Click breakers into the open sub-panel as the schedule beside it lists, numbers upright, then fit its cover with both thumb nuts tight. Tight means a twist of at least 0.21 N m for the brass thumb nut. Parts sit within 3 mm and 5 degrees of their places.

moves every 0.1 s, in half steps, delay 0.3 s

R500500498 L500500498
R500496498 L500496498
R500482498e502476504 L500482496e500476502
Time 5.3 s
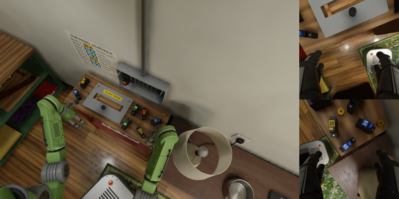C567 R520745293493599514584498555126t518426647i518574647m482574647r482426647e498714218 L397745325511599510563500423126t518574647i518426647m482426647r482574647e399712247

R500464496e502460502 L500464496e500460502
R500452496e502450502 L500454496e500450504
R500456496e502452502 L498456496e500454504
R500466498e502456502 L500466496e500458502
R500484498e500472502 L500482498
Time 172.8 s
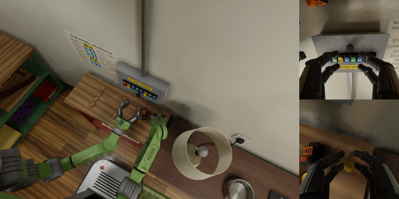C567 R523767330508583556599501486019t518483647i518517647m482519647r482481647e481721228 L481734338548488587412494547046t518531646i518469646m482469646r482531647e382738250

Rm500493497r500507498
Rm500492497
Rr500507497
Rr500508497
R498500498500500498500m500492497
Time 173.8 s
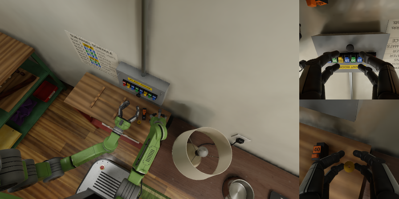C567 R522760329509582556599496491019t518483647i518517647m482519647r482481647e480719226 L481734338548488587412494547046t518531646i518469646m482469646r482531647e382738250

R492480493500470474500m500490497
R492480493500470472500r500510497
R492478495500470472500
R492476495500472474500
R492474493500472474500m500489497
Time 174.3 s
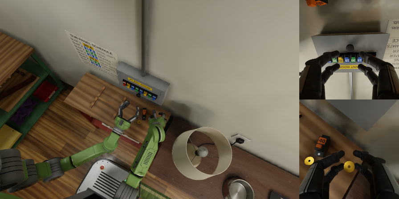C567 R521755327512580559595473517019t518483647i518517647m482519647r482481647e478720223 L481734338548488587412494547046t518531646i518469646m482469646r482531647e382738250

R492474493500472472500r500511497
R490476493498472472500
R490474493498472472500
R490472493498472472500
R490474493498472472500r500512496
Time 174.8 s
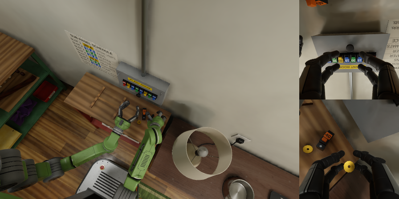C567 R519749326516576563577451540019t518483647i518517647m482518647r482481647e476721220 L481734338548488587412494547046t518531646i518469646m482469646r482531647e382738250

R490472495498472472500
R490472495496472472500m500488496
R490472495496474472500r500513496
R490472495496474472500
R490470495498474470500r500513495
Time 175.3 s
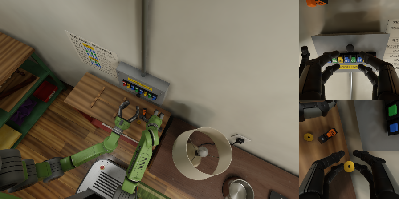C567 R517741325519573565549435558019t518483647i518517647m482518647r482481647e475721218 L481734338548488587412494547046t518531646i518469646m482469646r482531647e382738250

R490470495496474470500
R490472495496474470500r500514495
R490472495496474472500m500487496
R490474495496476472500
R490474497496476470500
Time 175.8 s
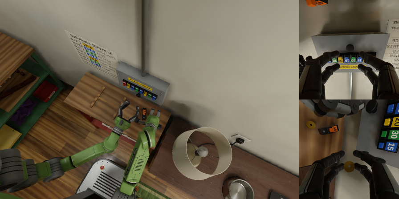C567 R515733324522570568515429569019t518483647i518517647m482519647r482481647e473721217 L481734338548488587412494547046t518531646i518469646m482469646r482531647e382738250

R492476497494476470500m500487495r500514495
R492474499494476470500e501502508
R492474499494476468500m500486495e501502508
R492476499494476468500r500515495e501502508 Le500500500
R494478500494476470500
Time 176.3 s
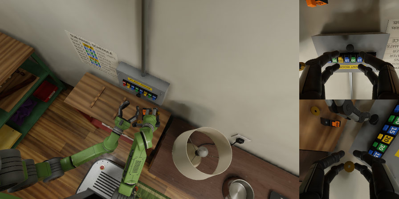C567 R513726324525567570480433571019t518483647i518517647m482519647r482481647e473721216 L481734338547488587412494547046t518531646i518469646m482469646r482531647e382738250

R496480502494476470500
R496480502492478467500m500486495
R496480502492478467500
R496482504494478470500
R498484506494478470500r500516495
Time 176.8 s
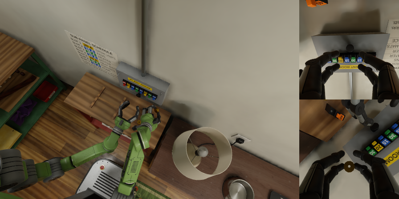C567 R512719324528563572447448567019t518483647i518517647m482518647r482481647e473722217 L481734338548488587412494547046t518531646i518469646m482469646r482531647e382738250

R498486506492478467500
R498488506492478467500m500485494r500516494
R500490506492480467500
R503490512492480469500
R505492518492482471500r500516494
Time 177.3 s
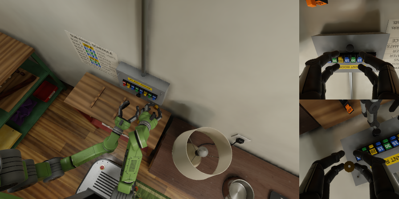C567 R511715326532560574422472556019t518483647i518517647m482518647r482482647e473722219 L481734338547488587412494547046t518531646i518469646m482469646r482531647e382738250

R505496514495488482500
R502500504499496492500m500484494
R500500498
hold
Rr500517494
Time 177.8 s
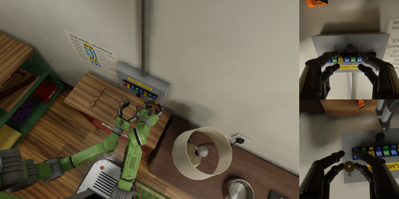C567 R513713330534557575411494545019t518483647i518517647m482519647r482482647e473722222 L481734338547488587412494547046t518531646i518469646m482469646r482531647e382738250

hold
R498500500m500483493r500517493
R505478508
R513450517
R513454519502500498500
R507480514
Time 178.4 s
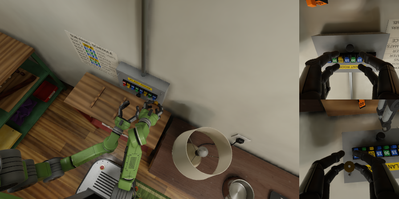C567 R513712330534557575411494545019t518483647i518517647m482519647r482482647e473722222 L481734338548488587412494547046t518531646i518469646m482469646r482531647e382738250

R505498510
R503500508m500482493r500517493
R503500508
R503500508
R505502510
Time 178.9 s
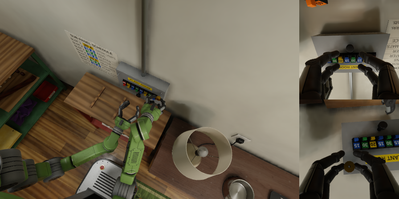C567 R516705334535556575411494545019t518483647i518517647m482519647r482482647e476719229 L481734338547488587412494547046t518531646i518469646m482469646r482531647e382738250

R505500510
R502500506
Rm500481493r500518493
R498500498
hold
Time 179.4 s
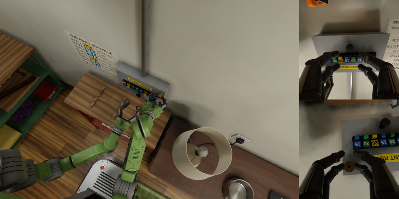C567 R517705337535556575411494545019t518483647i518517647m482518647r482482647e477718231 L481734338548488587412494547046t518531646i518469646m482469646r482531647e382738250

hold
R500500504
R503502508
R503500510
R503500508502500502500
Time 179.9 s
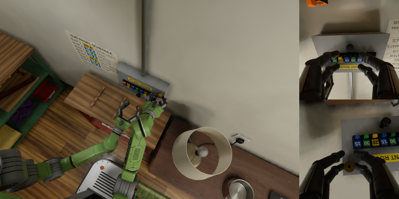C567 R517705337535556575411494545019t518483647i518517647m482518647r482482647e477718232 L481734338548488587412494547046t518531646i518469646m482469646r482531647e382738250

R500500506507500514500m500481493
R500500506514500529500m500480492r500519493
R500500506518500535500
R500500506520500535500
R500500504520500535500
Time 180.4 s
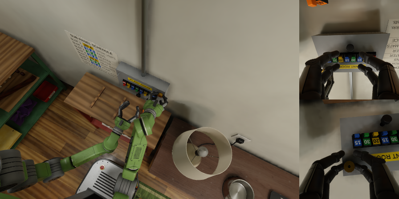C567 R518705339533556576411490545019t518483647i518517647m482518647r482482646e478717233 L481733337548488587412494547046t518531646i518469646m482469646r482531647e382738250

R498500504518500535500
R498500504518500535500
R498500502518498533500
R500500502513498523500r500520493
hold
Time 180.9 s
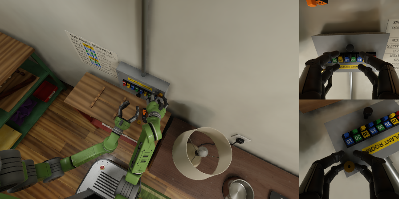C567 R517704339516550585420456541019t518483647i518517647m482518646r482482646e480718229 L481733338548488587412494547046t518531646i518469646m482469646r482531647e382738250

hold
R498502502t500497500i500503500m500483493r500517493
R498502500t500492500i500508500m500489495r500511495
Rt500491500i500509500m500492495r500508495
Rm500494495r500507496
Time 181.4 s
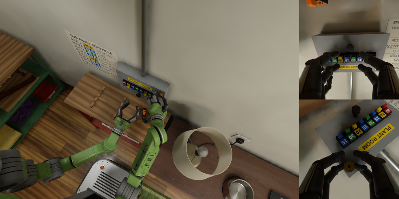C567 R517704340508545589429440536019t518482647i518517647m482518646r482482646e481719227 L481733338547488587412494547046t518531646i518469646m482469646r482531647e382738250

Rm500495496r500505497
R498500498502502498500m500496497r500504498
R500498498510508495500m500498499r500502499
R500498498519516491500m500499500r500501500
R500498498523520489500m500501500r500500499
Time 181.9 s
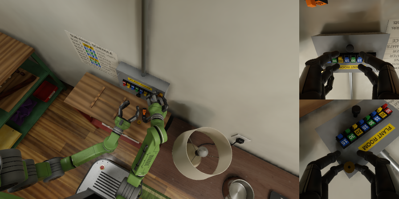C567 R517704340508545589429440536038t518473647i518527647m482519644r482481644e481719227 L481734338547488587412494547046t518531646i518469646m482469646r482531647e382738250

R500500498523520487500m500502501r500499501
R500498500525520488500m500503501r500498501
R502498500525520488500m500505502r500496502
R502500500525520488500m500505502r500495502
R502500500525520488500m500504501r500495501
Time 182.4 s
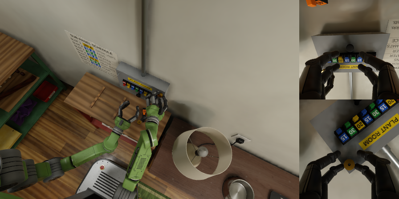C567 R518703340524528593429440537038t518473647i518527647m482521645r482479645e476724221 L481734338548488587412494547046t518531646i518469646m482469646r482531647e382738250

R500500500523520487500
R500500500523518487500
R498500500515512491500m500501500
hold
hold
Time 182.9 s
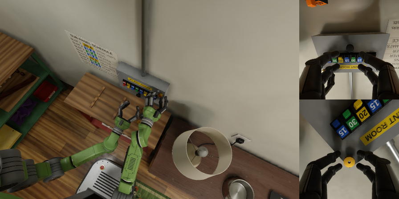C567 R519702341543505590429440537038t518473647i518527647m482526646r482473647e472729216 L481734338547488587412494547046t518531646i518469646m482469646r482531647e382738250

hold
L500502498489502489500t500503500i500497500m500497500r500503500
L500502498477504478500t500509500i500491500m500491500r500509500
L500502498474504472500
L498504496474504472500
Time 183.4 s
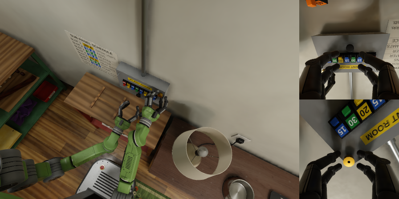C567 R519702341546500589428440537038t518473647i518527647m482527646r482473647e471731215 L481734338548489587412495547046t518531646i518469646m482469646r482531647e382738250

L500502496474504472500
L502504496474504472500
L502506496474502472500
L502508494472502474500
L502510494472502474500
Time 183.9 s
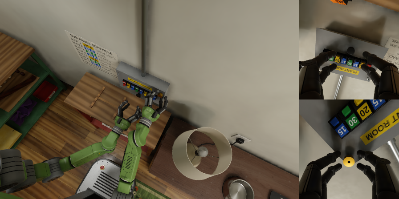C567 R519702341546500589428441537038t518473647i518527647m482527646r482473647e471731215 L482734337549498587417528548063t518540646i518461646m482460646r482540647e381738250

L502510494474500472500
L502512494474500472500
L505512492474500474500
L503512492472500474500
L505512492472498474500
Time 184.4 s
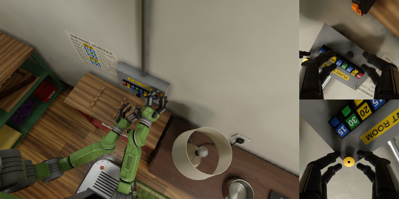C567 R519702341546500589428441537038t518473647i518527647m482527646r482473647e471731215 L483736336551507586428558538063t518540646i518460646m482460646r482540647e381738250

L505514492472496474500
L505514492474496474500
L505516492474496474500
L505516492472496474500
L505516492472496474500
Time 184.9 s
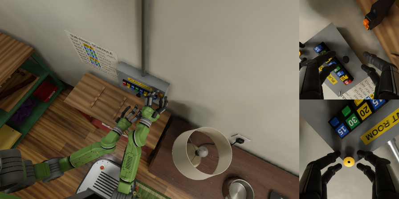C567 R519702341546500589428441537038t518473647i518527647m482527646r482473647e471731215 L484740335552516584445581519063t518540646i518460646m482460646r482540647e382737250

L505516492471494476500
L505518492471494476500
L507518490472492474500
L507518490472492474500
L507516490471492476500
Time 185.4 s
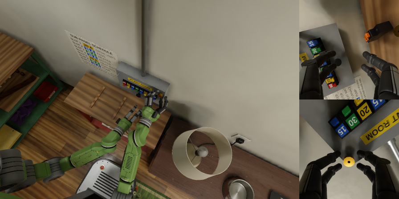C567 R519702341546500589428441537038t518473647i518527647m482527646r482473647e471731215 L486744333553525581465594494063t518540646i518460646m482460646r482540647e382737250

L505516492471492476500
L505516492473490476500
L505516492473488476500
L507518490471488478500
L507518490471490478500
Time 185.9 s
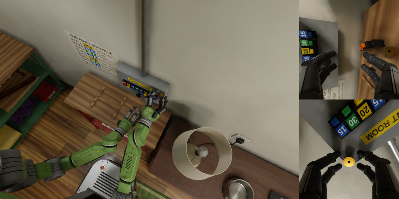C567 R519702341546500589428441537038t518473647i518527647m482527646r482473647e471731215 L487749331554533578489594467063t518540646i518460646m482460646r482540647e384737251

L505516492471488478500
L505516492471488478500
L505516492471486478500
L505516492473486478500
L505514492473486478500
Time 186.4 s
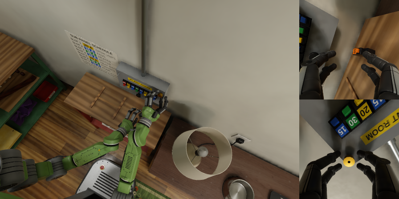C567 R519702341546500589428441537038t518473647i518527647m482527646r482473647e471731215 L489753329553541574510584447064t518540646i518460646m482460646r482540647e386737252

L504514494471484478500
L504514494471484478500
L502514494473484480500
L502512494473484480500
L502510494471482480500
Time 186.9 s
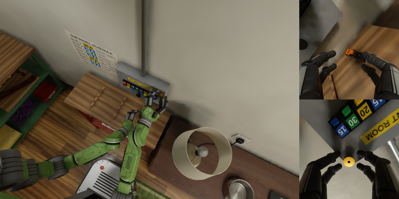C567 R519702341546500589428441537038t518473647i518527647m482527646r482473647e471731215 L491757327553549569536561429064t518540646i518460646m482460646r482540647e388737253

L502510496471482482500
L502510496473482482500
L502508496473480482500
L500506496473480482500
L500506498473480482500
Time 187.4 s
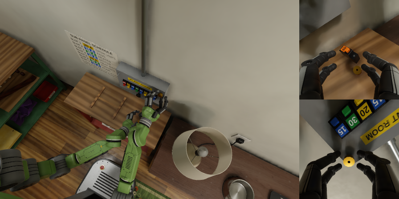C567 R519702341546500589428441537038t518473647i518527647m482527646r482473647e471731215 L492760326552557564556534424064t518540646i518460646m482460646r482540647e390736254

L500506498473480482500
L500504498475480484500
L500502500485488491500
L500500500494496496500
hold
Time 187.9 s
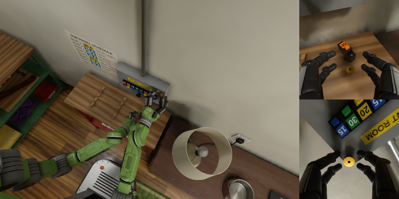C567 R519702341546500589428441537038t518473647i518527647m482527646r482473647e471731215 L492761326550564558573505432064t518540646i518460646m482460646r482540647e392736255

L498500498500500500500
hold
hold
L500524500t500497500i500503500m500503500r500497500
L500546502t500495500i500505500m500508500r500495500
L500552502t500495500m500505500
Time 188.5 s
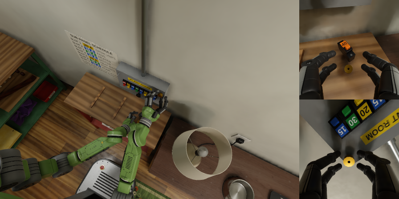C567 R519702341546500589428441537038t518473647i518527647m482527646r482473647e471731215 L492761326550565557575500434064t518540646i518460646m482460646r482540647e393735256

L498542500500498500500t500495500i500505500m500505500r500495500
L498530498t500495500i500505500m500505500r500495500
L498518498t500495500i500505500r500495500
L500508498i500506499m500506499r500494499
Lt500489497i500516496m500516496r500484496
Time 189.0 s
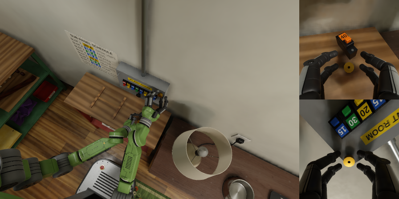C567 R519702341546500589428441537038t518473647i518527647m482527646r482473647e471731215 L492771326549565557576500435052t518534646i518466646m482466647r482534647e393736256

L498502500t501500500i500501500m500500501r500499500
Lt500502500i500496501m500496501
Lt500500502i500498502m500499502r500501502
Lt500492501i500507501m500504500r500494501
L500502498t500489500i500510500m500509500r500490500
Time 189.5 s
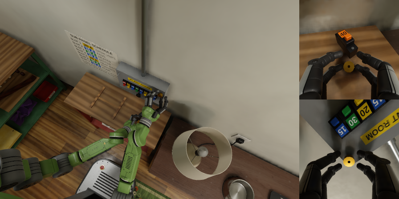C567 R519702341546500589428441537038t518473647i518527647m482527646r482473647e471731215 L493773326549565557576500435031t518525645i518477644m482478645r482523645e393736256

Lt500495500i500505500m500505500r500495500
Lt500497500i500504500m500505500r500496500
Lt500498499i500503499m500503499r500496499
Lt500494498i500508497m500508497r500491497
Lt500492497i500512496m500513495r500487495
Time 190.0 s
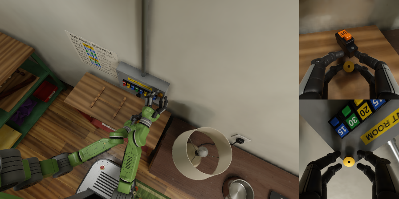C567 R519702341546500589428441537038t518473647i518527647m482527646r482473647e471731215 L493773326549565557576500435023t519519647i518480646m482479647r482520647e393736256

hold
Li500506498
Lt500506503i500492504m500502501r500499501
Li500490504
L498490498
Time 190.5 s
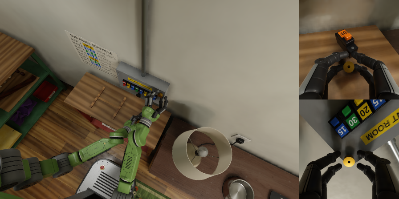C567 R519702341546500589428441537038t518473647i518527647m482527646r482473647e471731215 L493773326549565557576500435003t519511644i518492643m482481646r482518646e393736256

L498476498m500503500r500497500
L498466496m500504499r500496499
L496464494
L493460489r500495498
L493458488m500505499
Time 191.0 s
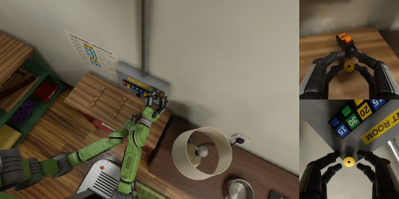C567 R519702341546500589428441537038t518473647i518527647m482527646r482473647e471731215 L493769326550565557576500435018t519517647i518483646m482480648r482520648e393736256

L495472490r500495498
L496490496m500505498r500495498
Lm500506498
Lr500494498
Lm500506498
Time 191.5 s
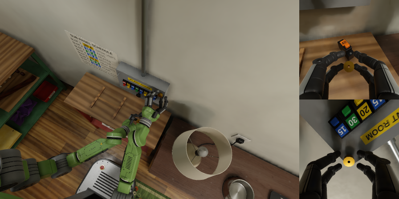C567 R519702341546500589428441537038t518473647i518527647m482527646r482473647e471731215 L491761324550565557576500435018t519517647i518483646m482481648r482519647e392735255

hold
L498494498506508500500m500507498r500493498
L494482498514520503500
L490470499520528505500r500492498
L486464503524530504500m500507497
L482462505526532504500m500508497
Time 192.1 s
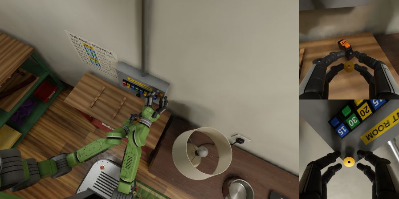C567 R519702341546500589428441537038t518473647i518527647m482527646r482473647e471731215 L491760324551565557574501433018t519517647i518483646m482481647r482519647e391735255

L478460507526530504500
L477456511526530504500r500491497
L475456512528528502500
L471454514530528502500
L469454516530526502500m500508497r500490497
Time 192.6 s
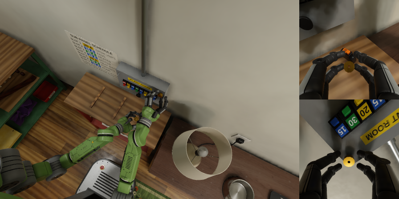C567 R519702341546500589428441537038t518473647i518527647m482527646r482473647e471731215 L488750325563555554554519418018t519517647i518483646m482481647r482519647e384736252

L469452518530526502500m500509497
L467452520530526504500
L467450522532524502500
L466450524532522500500r500489496
L466452524532522500500
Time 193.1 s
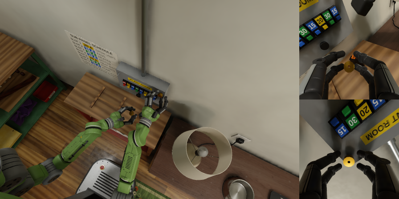C567 R519702341546500589428441537038t518473647i518527647m482527646r482473647e471731215 L481738329575543550532542415019t519517647i518483646m482481647r482519647e379736249

L466452526534522502500
L466454526536522500500m500510497r500489496
L468454526534520498500r500488496
L470456528534518498500
L472458528536518498500
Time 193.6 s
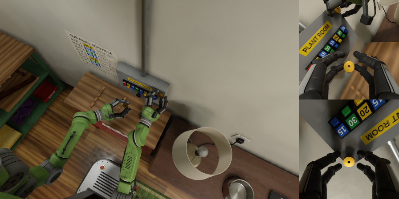C567 R519702341546500589428441537038t518473647i518527647m482527646r482473647e471731215 L472724335584531544514566426019t519517647i518483646m482481647r482519647e380736249

L472462528536516498500m500511497
L474464528536516498500
L478468527536514498500r500487496
L480470527536514496500
L484474527536512494500
